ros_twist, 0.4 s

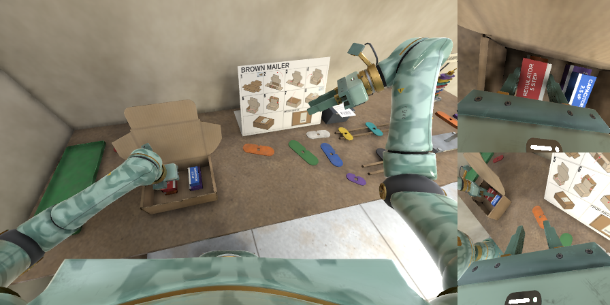R 534 -260 265, 19 66 -73, 89 -43 -17, 39. L 399 228 39, 30 7 -95, 21 -98 0, 51. Base. Head 0 54. Camera 145 0 567, 58 0 -81, 0 -100 0

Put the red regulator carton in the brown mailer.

right_twist: {linear: {x: 0.000, y: 0.000, z: 0.000}, angular: {x: 0.00, y: 0.00, z: 0.00}}
right_gripper: {position: 0.039}
left_twist: {linear: {x: 0.001, y: 0.000, z: -0.009}, angular: {x: 0.00, y: 0.00, z: 0.00}}
left_gripper: {position: 0.066}
cmd_vel: {linear: {x: 0.000, y: 0.000}, angular: {z: 0.000}}
head: {pan: 0.00, tilt: 0.00}
